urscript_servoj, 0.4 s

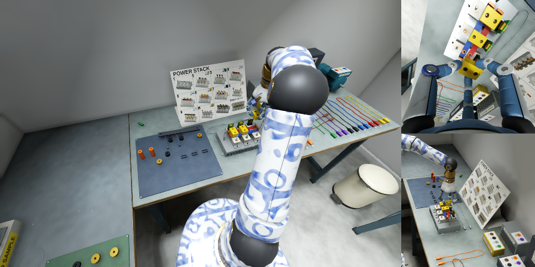R joints 27 28 -1 82 1 70 -34, 510 -229 180, 0 1 -100, 99 10 0, 30, tips 0 -21 146, 21 12 146, -20 12 146. Torso joints 523. Base. Camera 16 135 690, 64 -13 -76, -20 -98 0
servoj([0.4634, 0.4872, -0.0182, 1.4380, 0.0198, 1.2196, -0.5879])
rq_move(201)
set_thumb([0.000, -0.021, 0.146])
set_index([0.021, 0.012, 0.146])
set_middle([-0.020, 0.012, 0.146])
set_torso([0.523])
set_base([0.000, 0.000, 0.0000])

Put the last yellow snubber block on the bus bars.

servoj([0.4705, 0.5528, -0.0209, 1.5080, 0.0146, 1.0827, -0.6053])
rq_move(228)
set_thumb([0.000, -0.015, 0.143])
set_index([0.008, 0.007, 0.141])
set_middle([-0.007, 0.007, 0.141])
set_base([0.000, 0.000, 0.0001])
